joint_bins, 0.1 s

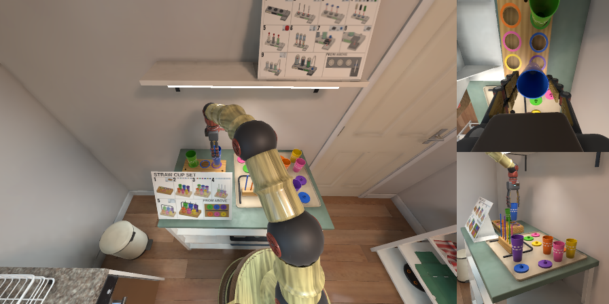R joints -23 32 21 63 0 64 -70, 694 276 224, -1 -1 -100, 100 5 -1, 64. Torso joints 280. Base. Camera 59 196 920, 67 0 -75, 1 -100 0

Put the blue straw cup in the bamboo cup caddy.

124 136 125 120 128 131 136 109 128 128 128 128
